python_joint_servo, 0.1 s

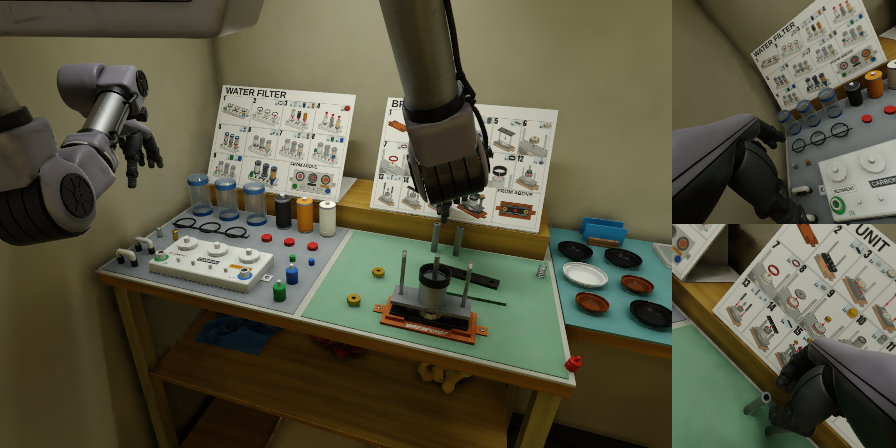R joints 10 20 70 20 -45 1, 520 -447 107, 0 0 -100, 99 -13 -1, 26, tips 15 26 124, 22 67 125, 5 67 125, -11 40 66, -27 37 59. L joints -5 -12 117 -9 -74 -5, 436 224 236, 0 0 -100, -100 0 0, 96, tips 15 12 123, 26 -105 124, 5 -106 125, -16 -106 122, -40 -102 103. Torso joints 720. Base. Camera -415 -207 569, 88 2 -47, 3 -100 1
right.servo_j([0.172, 0.351, 1.230, 0.343, -0.781, 0.012])
right.gripper.move(0.026)
right.move_thumb(0.015, 0.026, 0.124)
right.move_index(0.022, 0.067, 0.125)
right.move_middle(0.005, 0.067, 0.125)
right.move_ring(-0.011, 0.040, 0.066)
right.move_little(-0.027, 0.037, 0.059)
left.servo_j([-0.094, -0.203, 2.042, -0.156, -1.294, -0.095])
left.gripper.move(0.096)
left.move_thumb(0.015, 0.012, 0.123)
left.move_index(0.026, -0.105, 0.124)
left.move_middle(0.005, -0.106, 0.125)
left.move_ring(-0.016, -0.106, 0.122)
left.move_little(-0.040, -0.102, 0.103)
torso.move(0.720)
base.move(0.000, 0.000, 0.000)

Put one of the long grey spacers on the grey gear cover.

right.servo_j([0.179, 0.332, 1.206, 0.326, -0.763, 0.011])
left.servo_j([-0.094, -0.202, 2.042, -0.155, -1.295, -0.095])
